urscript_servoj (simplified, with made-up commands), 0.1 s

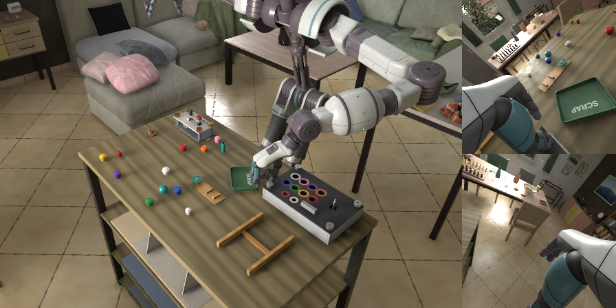R joints 114 98 -61 138 -97 99 -119, 418 -460 1312, -1 0 -100, 90 -44 -1, 119, tips 21 -14 152, 30 130 154, 6 130 155. L joints 67 82 -62 110 78 -43 5, 627 454 976, 0 0 -100, -92 39 0, 17, tips 27 -31 154, 23 -84 155, 9 -54 93. Torso joints 517. Base. Camera 1390 1165 1862, -52 -61 -60, -76 65 0
right: servoj([1.9923, 1.7078, -1.0580, 2.4052, -1.6981, 1.7245, -2.0698])
right: rq_move(0)
right: set_thumb([0.021, -0.014, 0.152])
right: set_index([0.030, 0.130, 0.154])
right: set_middle([0.006, 0.130, 0.155])
left: servoj([1.1675, 1.4399, -1.0804, 1.9113, 1.3596, -0.7545, 0.0950])
left: rq_move(218)
left: set_thumb([0.027, -0.031, 0.154])
left: set_index([0.023, -0.084, 0.155])
left: set_middle([0.009, -0.054, 0.093])
set_torso([0.517])
set_base([0.000, 0.000, 0.0000])

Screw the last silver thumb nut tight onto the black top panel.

right: servoj([1.9908, 1.7002, -1.0582, 2.4036, -1.7010, 1.7280, -2.0657])
left: servoj([1.1654, 1.4370, -1.0756, 1.8682, 1.4002, -0.7482, 0.0352])
left: set_thumb([0.020, -0.032, 0.153])
left: set_index([0.022, -0.084, 0.155])
left: set_middle([0.009, -0.054, 0.092])
set_base([0.000, 0.000, -0.0001])
